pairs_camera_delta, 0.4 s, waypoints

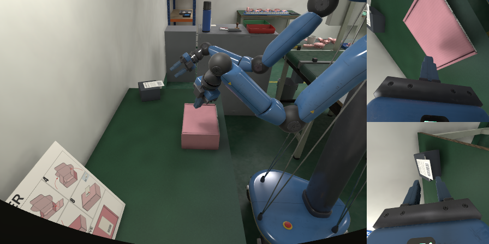R -52 -291 1343, -81 58 11, 52 62 59, 40. L 58 -70 926, -27 52 81, 52 78 -33, 0. Base. Camera 648, -1 -83 -56

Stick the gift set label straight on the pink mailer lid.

R: position x=-52 y=+44 z=+14 rotation rx=-1.9 ry=-4.5 rz=+5.3 | L: position x=+0 y=+0 z=+0 rotation rx=+0.0 ry=+0.0 rz=+0.0 grip=+1 | base forward=+0 left=+0 turn_left=+0.0
